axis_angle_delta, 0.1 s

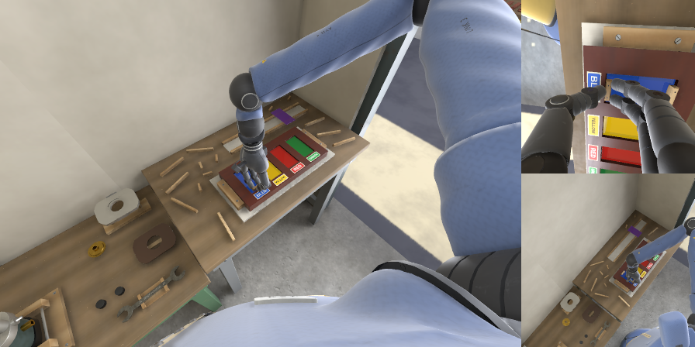R 574 -109 66, -11 -3 -99, 89 45 -11, 6, tips 0 -15 176, 15 14 177, -15 13 178. Base. Head -13 53. Camera 129 -22 742, 58 -13 -80, -23 -97 0

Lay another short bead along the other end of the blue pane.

position: 0.0 0.0 0.0; gripper: 0.7; thumb: 0.0 -0.1 0.0; index: 0.0 0.2 0.0; middle: 0.0 0.2 0.0
base: 0.0 0.0 0.0
head: 0.0 -0.1
